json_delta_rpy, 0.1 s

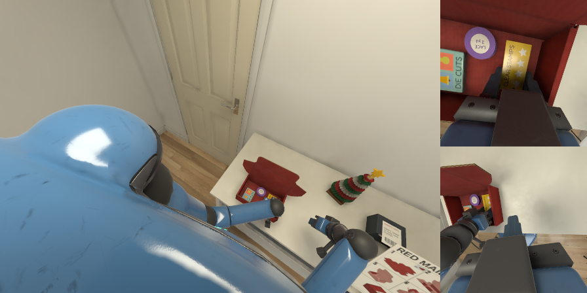R 429 -213 190, 32 24 -92, 12 -97 -22, 0. L 446 -43 23, 34 2 -94, 6 -100 0, 49. Base. Camera 89 45 912, 48 36 -80, 60 -80 0

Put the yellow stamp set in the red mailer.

{"left": {"position": {"x": 0.1, "y": -0.4, "z": -0.4}, "grip": 0.69}}
